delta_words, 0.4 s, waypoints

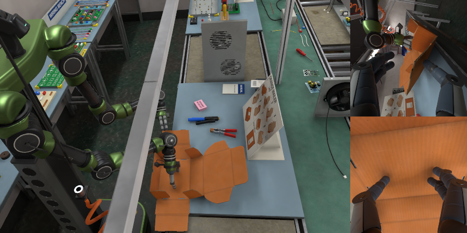R -146 1317 920, 6 100 2, 8 -2 100, 86, tips 0 -50 147, 12 58 148, -12 48 147. L -192 1233 1176, 15 10 -98, -2 99 10, 60, tips 0 40 145, 12 -38 147, -12 -38 146. Base. Camera 1342, -8 69 72, 99 11 0

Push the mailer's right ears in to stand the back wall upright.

R right 27 up 18 away 6 tipaway 14 cw 23 tipleft 1 open 40t500476499i500516499m500525499 L right 20 up 17 away 17 tipaway 18 cw 9 tipleft 2 open 1t500500500i500500500m500500500 B500500500
